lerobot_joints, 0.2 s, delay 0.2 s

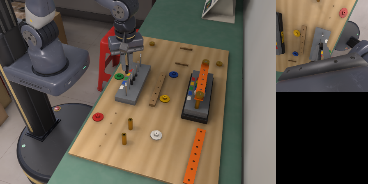R joints 3 21 93 0 66 47, 455 -22 966, 0 -1 -100, -77 -64 0, 11. Torso joints 447. Base. Camera 773 -647 1521, -29 66 -70, 92 40 0
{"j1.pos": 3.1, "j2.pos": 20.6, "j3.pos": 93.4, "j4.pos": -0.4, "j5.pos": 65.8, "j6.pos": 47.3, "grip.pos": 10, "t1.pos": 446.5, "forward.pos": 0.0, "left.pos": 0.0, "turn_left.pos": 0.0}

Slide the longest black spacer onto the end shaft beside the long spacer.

{"j1.pos": 0.5, "j2.pos": 22.7, "j3.pos": 95.9, "j4.pos": -0.1, "j5.pos": 61.1, "j6.pos": 49.7, "grip.pos": 0, "t1.pos": 446.6, "forward.pos": 0.0, "left.pos": 0.0, "turn_left.pos": 0.0}
